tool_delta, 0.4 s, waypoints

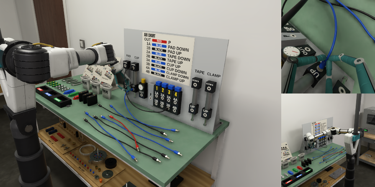R -77 540 1355, 46 88 -10, -67 42 61, 3, tips 0 -12 199, 6 4 199, -3 5 198. Base. Camera 668, 1 38 92, 100 -1 0

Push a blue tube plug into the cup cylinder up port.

R497499500500499500521t500494501i509504501m485504502 B500499500
